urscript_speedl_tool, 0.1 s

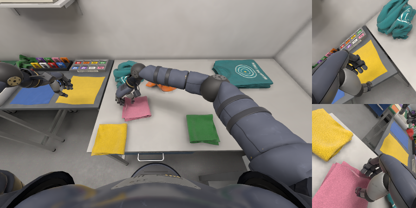R -163 537 371, 6 100 1, -99 6 -13, 37, tips 15 21 124, 21 72 125, 4 72 125, -12 73 122, -28 75 109. L -430 426 363, 0 100 0, 0 0 -100, 31, tips 15 -24 124, 21 -70 125, 4 -70 125, -12 -71 121, -28 -73 109. Base. Head 0 56. Camera 1428, 0 83 56, 100 0 0

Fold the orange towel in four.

speedl(in_tool([0.001, -0.074, -0.137, -0.13, 0.09, 0.59]), a=5) # right
rq_move(156) # right
set_thumb([0.000, 0.000, 0.000]) # right
set_index([0.000, 0.000, 0.000]) # right
set_middle([0.000, 0.000, 0.000]) # right
set_ring([0.000, 0.000, 0.000]) # right
set_little([0.000, 0.000, 0.000]) # right
speedl(in_tool([0.000, 0.000, 0.000, 0.00, 0.00, 0.00]), a=5) # left
rq_move(173) # left
set_thumb([0.000, 0.000, 0.000]) # left
set_index([0.000, 0.000, 0.000]) # left
set_middle([0.000, 0.000, 0.000]) # left
set_ring([0.000, 0.000, 0.000]) # left
set_little([0.000, 0.000, 0.000]) # left
set_base([0.000, 0.000, 0.00])
set_head([0.00, 0.00])
